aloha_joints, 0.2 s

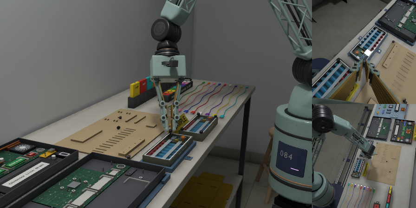R joints 33 29 126 48 35 -133, 605 -202 878, 23 36 -90, 84 -54 0, 10. Torso joints 15. Base. Camera 1403 696 1299, -61 -74 -28, -78 63 2
[0.578, 0.505, 2.199, 0.836, 0.617, -2.319, 0.06, 0.015, 0.000, 0.000, 0.000]

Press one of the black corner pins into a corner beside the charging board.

[0.575, 0.511, 2.202, 0.846, 0.609, -2.329, 0.00, 0.015, 0.000, 0.000, 0.000]
